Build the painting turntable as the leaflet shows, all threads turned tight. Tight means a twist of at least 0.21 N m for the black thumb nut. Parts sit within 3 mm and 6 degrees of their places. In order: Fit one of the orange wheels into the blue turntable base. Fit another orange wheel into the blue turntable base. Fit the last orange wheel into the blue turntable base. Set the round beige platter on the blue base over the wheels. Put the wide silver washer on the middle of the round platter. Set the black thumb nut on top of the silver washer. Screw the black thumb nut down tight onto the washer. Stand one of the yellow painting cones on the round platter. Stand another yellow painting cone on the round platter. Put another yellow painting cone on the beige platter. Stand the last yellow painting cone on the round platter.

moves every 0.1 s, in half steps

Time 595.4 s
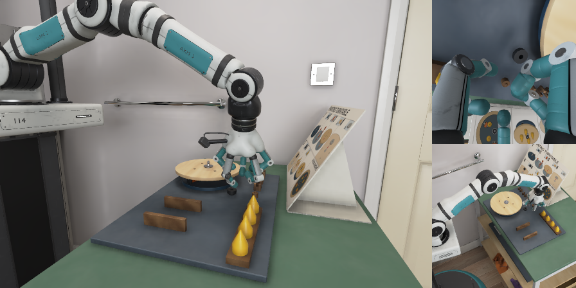C511 R518554400502596527576481562032t500473644i526491609m511515635r484522609l474492609e429447408

R481500512519574520500m502502504
R482500511518574524500m502502504
R482502511517572526500m502503503
R481502512519572527500m502503503
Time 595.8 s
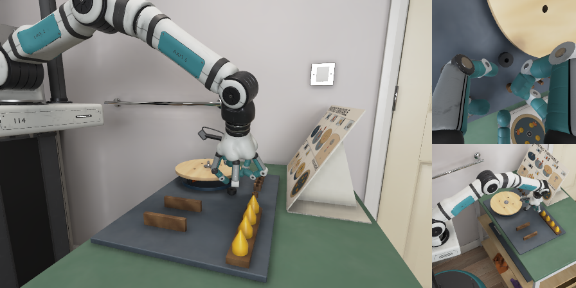C511 R514554403503593538599492510035t500473644i526491609m514518640r484522609l474492609e428446406

R481504512519568527500m502503503
R486508508515552522500m502503503
R490512506509534517500m501503503
R494508503504518509500m502503503
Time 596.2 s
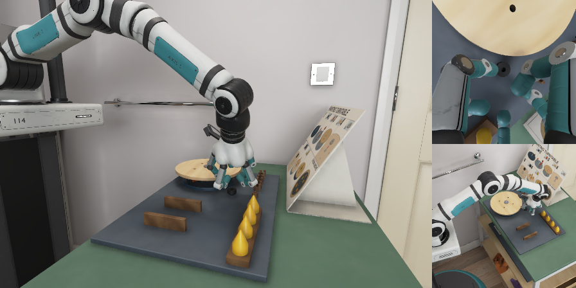C511 R512557405504589545597508476038t500473644i526491609m516522644r484522609l474492609e427446404

Rm502502503
Rm502502503
hold
R498500499t500501499
R498512503
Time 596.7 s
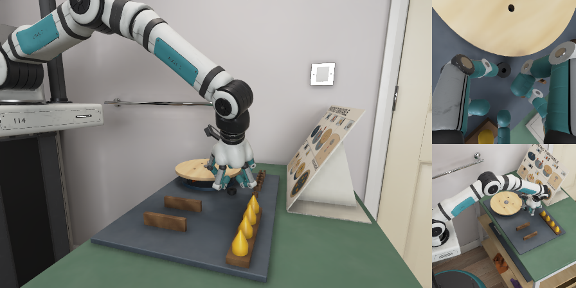C511 R512557405504589545596509475040t500473644i526491609m518525647r484522609l474492609e427446404

R499524506t500501499
R499532509
R499534509501500498500
R498530508
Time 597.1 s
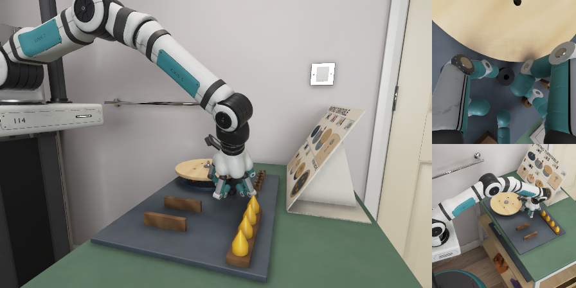C511 R512565407504589546596508475039t500474643i526491609m518525647r484522609l474492609e429451404

R498520503
R497508501
hold
hold
hold
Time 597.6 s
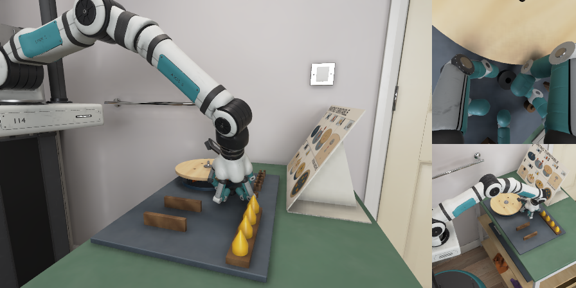C511 R512567408504589546596508475039t500475644i526491608m518524647r484522609l474492609e430452404

Rt500501501m499499500
hold
Rt500501501m499499500
Rt500501501m499499500
Rm499499500
Rt500501501m499499500
Rt500501501m499499500
Rm499499500
Rt500501501m499499500
Rm499499500
Rt500501501m499499500
Rt500502501m499499500
Rm499498500
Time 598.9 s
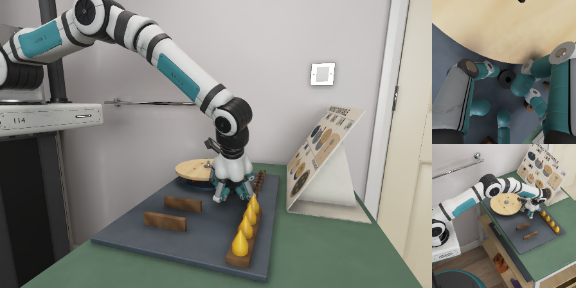C511 R512566408504589546596509475035t500476647i526491608m515521647r484522609l474492609e430452404

R499494502t500502500
R499484502
R498466496m499499500
R495452493m499499500
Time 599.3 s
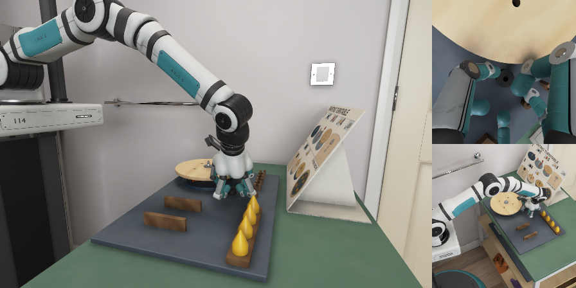C511 R512563408504589546596508475033t500478647i526491608m514520647r484522609l474492609e429450404

R496450491m499499500
R497458494m499499500
R499474495m499499500
Rm499499500
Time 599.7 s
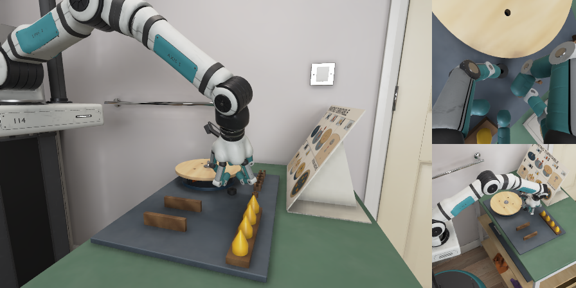C511 R512555406504589546596508475032t500478647i526491608m513519647r484522609l474492609e427445404

Rm499499500
Rm499498500
Rt500497500m501501500
hold
Rt500497500
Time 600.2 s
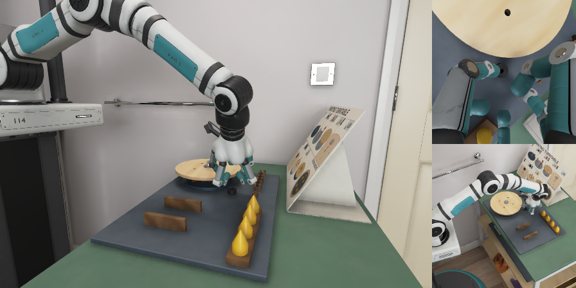C511 R512555406504589546596508475033t500476647i526491608m513518647r484522609l474492609e427445404

Rt500497500m501501500
Rt500497500m501501500
Rt500497500m501501500
Rm501501500
Rm501501500
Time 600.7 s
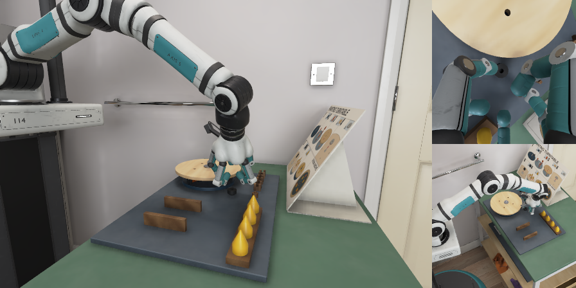C511 R512555406504589546596508475037t500472646i526491608m515520647r484522609l474492609e427445404

Rt500501499m501501500
Rm501501500
Rm501501500
Rt500501499m501502500
hold
R498500499t500501499m501502500
R497512501500500504500t500501499
R499528502499500509500t500502499
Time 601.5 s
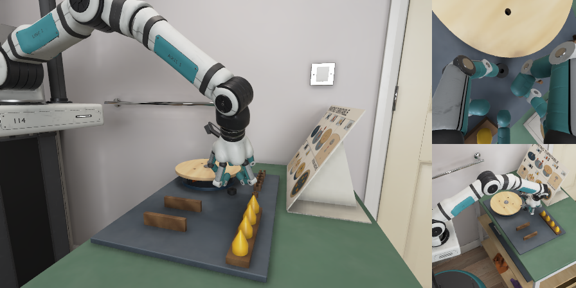C511 R512556406503589546596509475038t500474645i526491608m516523647r484522609l474492609e427446404

R500540504499500509500
R499542506t500502499
R499532506501500503500t500501499
R497520505
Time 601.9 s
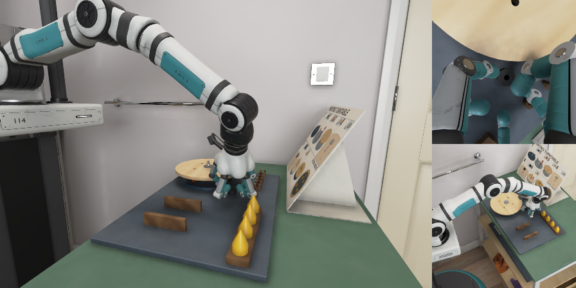C511 R512564407499589546596514475037t500476643i526491608m517523647r484522609l474492609e430454404

R496510502
hold
hold
R498496499
Rt500502501m499498500
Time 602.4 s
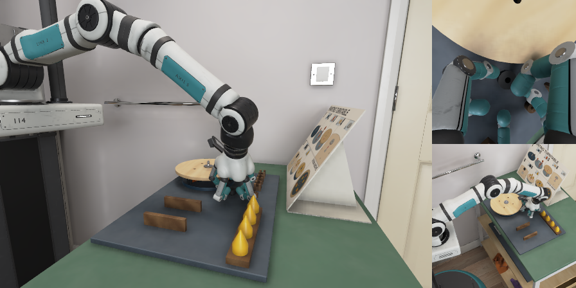C511 R512566408499589546596514475037t500476643i526491608m517523647r484522609l474492609e431455404

hold
Rt500502501
Rt500502501m499498500
Rt500502501
Rt500502501m499499500
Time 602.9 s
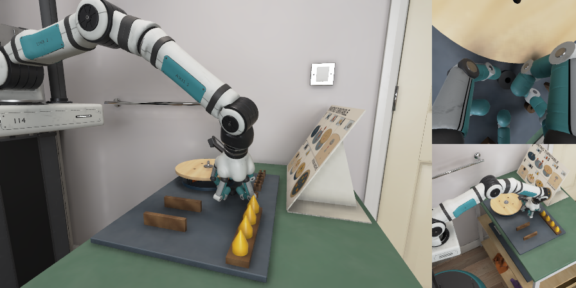C511 R512566408499589546596514475033t500479645i526491608m515521647r484522609l474492609e431455404

Rt500503500m499499500
Rt500504499m499499500
Rt500505499m499499500
Rt500505499m499498500
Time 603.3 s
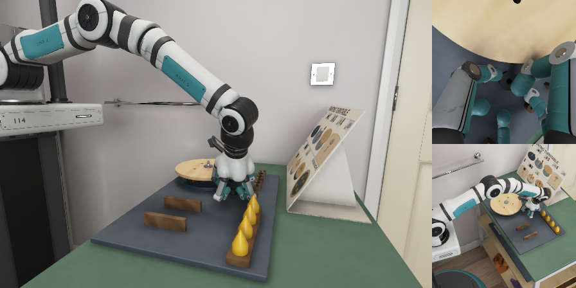C511 R512566408499589546596514475030t500483645i526491608m515520647r484522609l474492609e431455404

Rt500506498m499498500
Rt500506497
Rt500506497
R498498499t500506497
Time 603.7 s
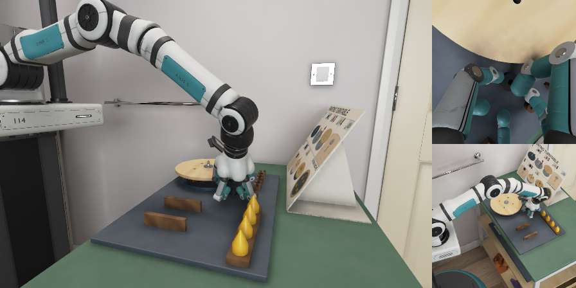C511 R512566408499589546596514475028t500487644i526491608m516521649r484522609l474492609e431455404

R498490499t500506497m498497499
R498482499
R497472498
R498464496
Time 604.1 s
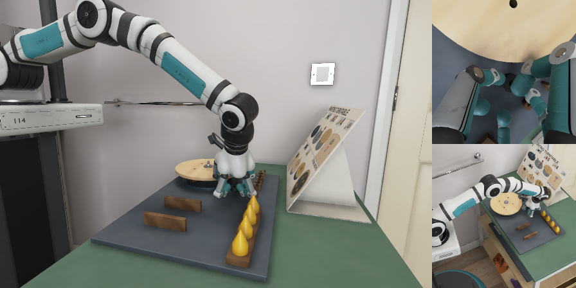C511 R512563408499589546596514475028t500489643i526491608m516523649r484522609l474492609e430453405

R500450493
R498444492
R497450494
R497462494
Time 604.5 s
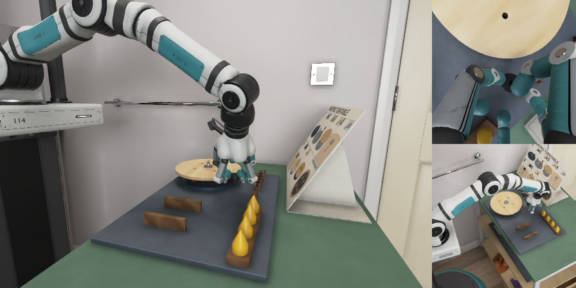C511 R512552406499589546596514475028t500490643i526491608m516523649r484522609l474492609e428447405

R498478496
hold
hold
hold
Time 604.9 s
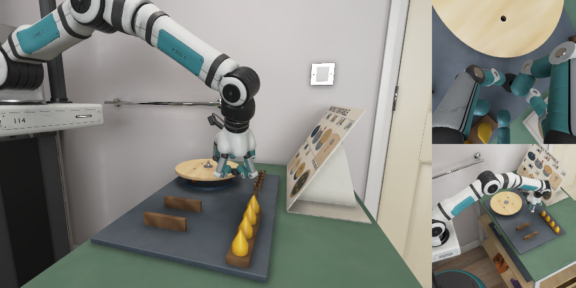C511 R512550406499589546596514475028t500490643i526491608m516523649r484522609l474492609e427446405

R495484504
R490472510501496498500
R477466528502490497500
R463470548503484495500
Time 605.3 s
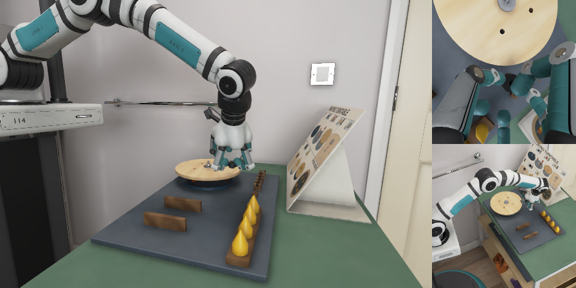C511 R509545411498589546597513480028t500490643i526491608m516523649r484522609l474492609e426441406

R455476562504480493500
R450486571505478491500
R448496571505478491500
R449500570505478491500
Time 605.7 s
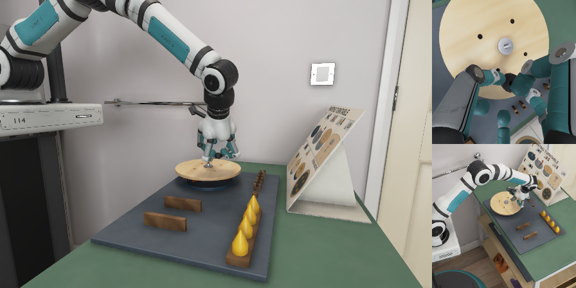C511 R499543426496587549600507496028t500490643i526491608m516523649r484522609l474492609e421430413

R454504564506480494500
R460508553506484494500
R475514532502490497500
R488516514501494498500
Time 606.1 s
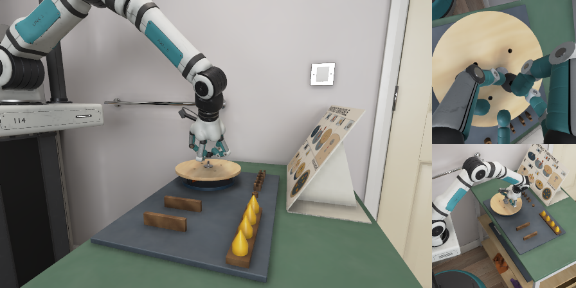C511 R493545436494586550600503507028t500490643i526491608m516523649r484522609l474492609e419426417

R494510503
hold
R498498499
R498498499
hold
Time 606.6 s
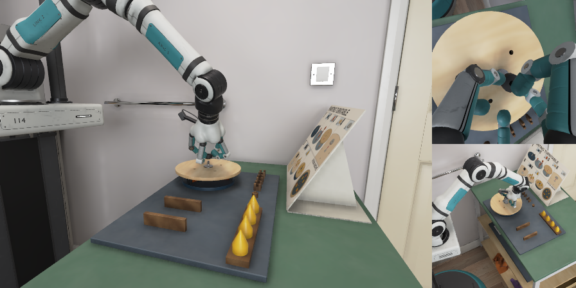C511 R493547436494586550600503507028t500490643i526491608m516523649r484522609l474492609e420427418

R498504499
R498508499
R498510499
R498508499
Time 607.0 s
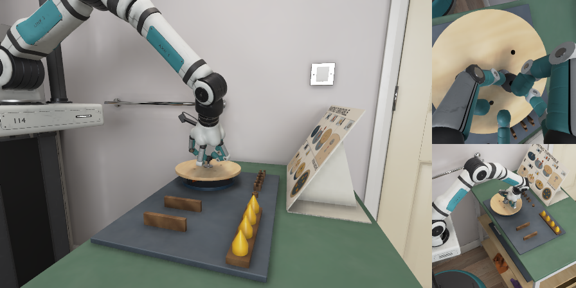C511 R493549436494586550600503507028t500490643i526491608m516523649r484522609l474492609e420428417

hold
hold
hold
R498502499
R498508499
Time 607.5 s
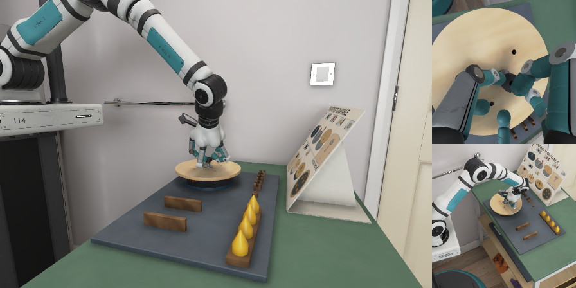C511 R493550436494586550600503507028t500490643i526491608m516523649r484522609l474492609e421428417

R498510499
R498510499
hold
hold
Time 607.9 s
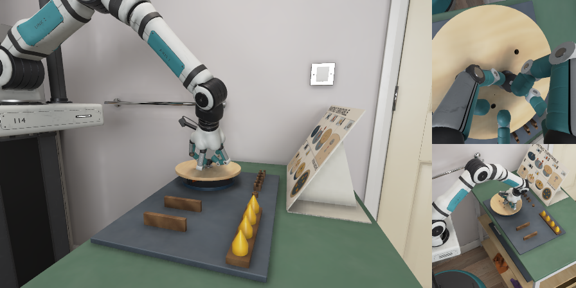C511 R493552436494586550600503507028t500490643i526491608m516523649r484522609l474492609e422430417

hold
Rt500497500m501502500
hold
Rt500497501
Rt500497500m501501500
Rt500497500m501501500
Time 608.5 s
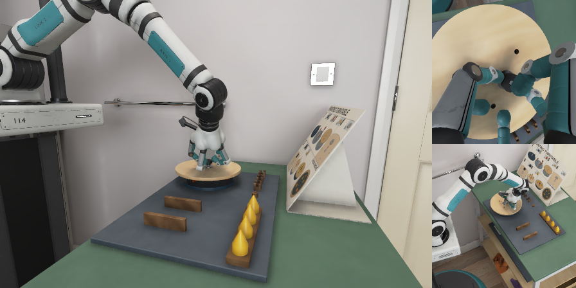C511 R493552436494586550600503507032t500485643i526491608m518525649r484522609l474492609e422430417

Rt500497500m502501500
Rt500497500
Rt500497500m501501500
Rt500497500m501502500
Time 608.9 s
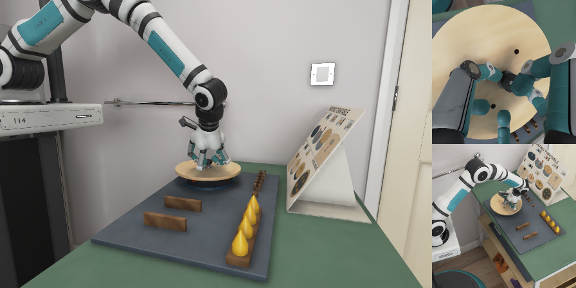C511 R493552436494586550600503507036t500481643i526491608m519526649r484522609l474492609e422430417

Rt500497500
Rt500497500
Rt500497500m501502500
R497496498
R498486496t500500499
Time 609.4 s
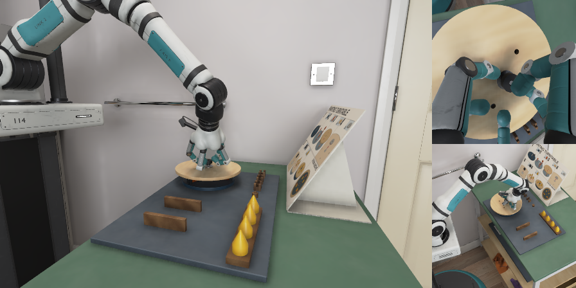C511 R493552436494586550600503507040t500478643i526491608m520528649r484522609l474492609e421429417

R499474495498496496500t500501499m501501500
R499464497486482488500t500502499m501501500
R501460503474466481500t500502499m501501500
R500464512466454478500t500500499m501501500
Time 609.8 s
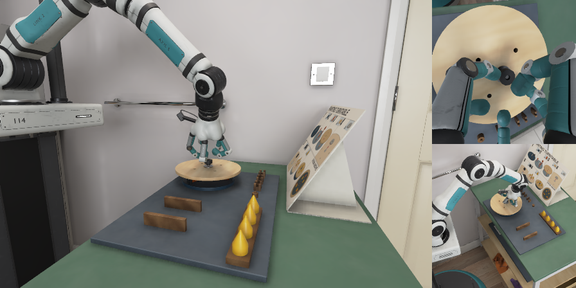C511 R493545435495591541598497520040t500479642i526491608m521530649r484522609l474492609e418424420

R501472514461448475500m501501500
R500478516459446479500m501501500
R499478513461448484500t500501499m501501500
R500482512468456491500m501502499
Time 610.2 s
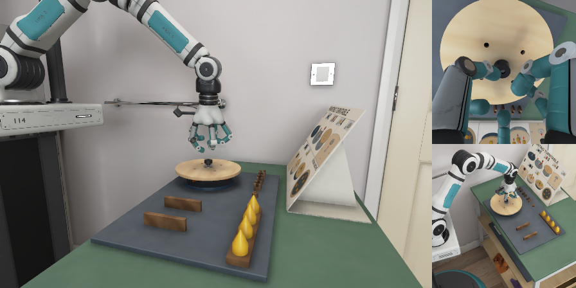C511 R494541438498599511582495557041t500479641i526491608m522531650r484522609l474492609e413417430

R500486507476468493500t500502499
R498492503488484498500m501502499
R497496501496496500500t500500501
Rt500501500m501501499
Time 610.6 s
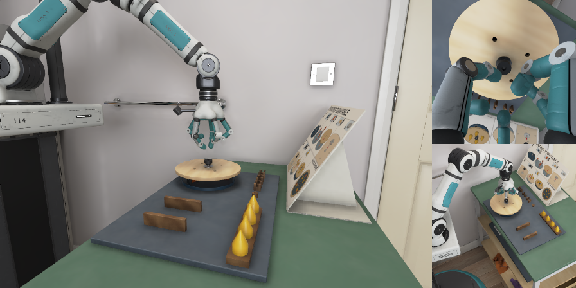C511 R494539438500600500572500569041t500481640i526491608m523533648r484522609l474492609e412416433

Rt500500499
Rt500499500m500500499
Rt500499500m500499499
R496498500t500500499m499499499
R494500499t500501499
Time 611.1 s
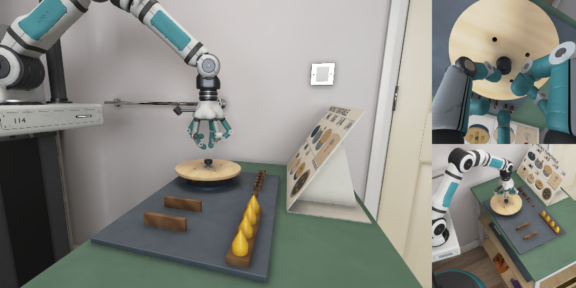C511 R494539438500600500572500569041t500481639i526491608m523532647r484522609l474492609e412416433

hold
hold
Rt500499501
Rt500500501
Rt500497502i501500504m502502501r499501504l499500504
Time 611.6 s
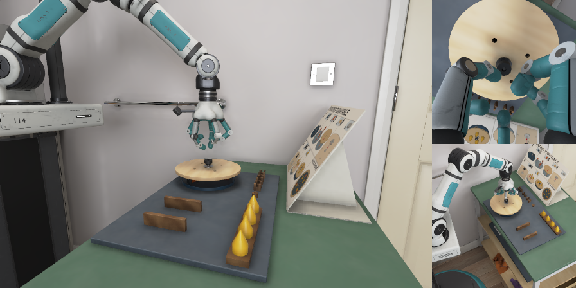C511 R494539438500600500572500569041t500481640i526491608m523532647r484522609l474492609e412416433

Rt500481509i509497521m509511504r494508521l491497521
Rt500457511i532490536m519526503r480527536l468490536
Rt500445506i547485532m525534500r471540532l453484532
Rt500451497i548484515m521529496r470541515l452484515
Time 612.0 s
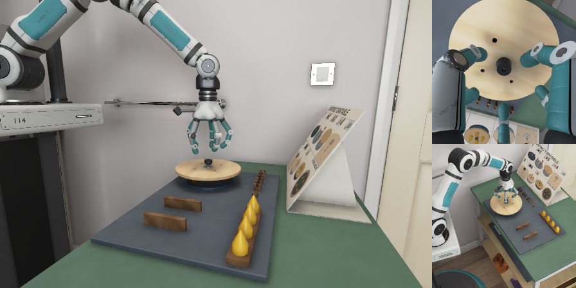C511 R494539438500600500572500569108t500439652i554482644m540555651r466546645l445483645e412416433

Rt500471495
Ri515495498r492512498l486495498
Rt500495499i505499499m502503499
Rt500499500
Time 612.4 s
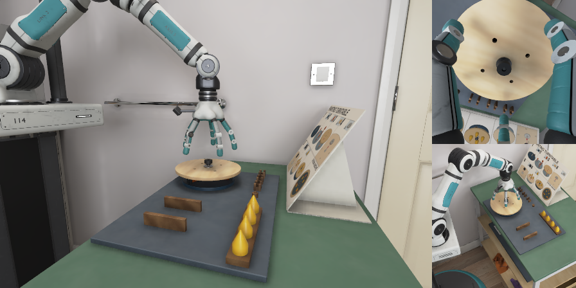C511 R494539438500600500572500569158t500410647i585472646m553572647r448572647l415472647e412416433

Rr499501500l499500500
Rt500505500i498501500m499499500r501499500l501501500
R498496499500494500500t500508500i495502500m497496500r503495500l505502500
R498496499500488500500t500510500i492502500m495493500r505493500l508503500
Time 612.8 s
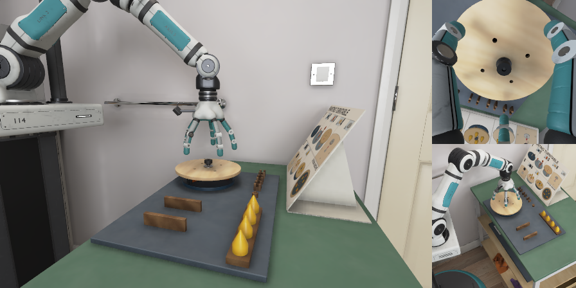C511 R494539438500600500571500570157t500415647i583473647m552571647r449570647l417473647e412416433

R498498499500480500500t500510500i491503500m494492500r506492500l509503500
R498500499501470498500t500508500i490503500m494492500r506492500l509503500
R497498501501458498500t500505500i490503500m494492500r506491500l510503500
R497498501500450500500t500504500i490503500m494492500r506491500l510503500
